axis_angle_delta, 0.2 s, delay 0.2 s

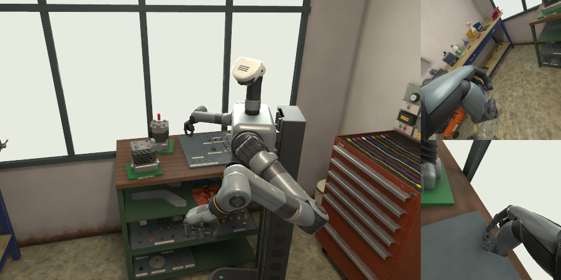R 412 -790 30, -1 -1 -100, 72 -70 0, 12, tips 17 27 124, 25 66 125, 6 44 75, -13 40 67. L 220 510 284, 0 0 -100, -98 19 0, 10, tips 18 -28 107, 26 -65 109, 6 -44 75, -13 -40 67. Camera 154 1247 957, 5 -90 -43, -100 -6 2

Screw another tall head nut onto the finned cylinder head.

right position: -0.1 -0.1 -0.1; gripper: 0.4; thumb: 0.0 0.6 0.0; index: 0.0 -0.4 0.0; middle: 0.0 0.0 0.0; ring: 0.0 0.0 0.0
left gripper: 1.0; thumb: 0.0 0.0 0.0; index: 0.0 0.0 0.0; middle: 0.0 0.0 0.0; ring: 0.0 0.0 0.0
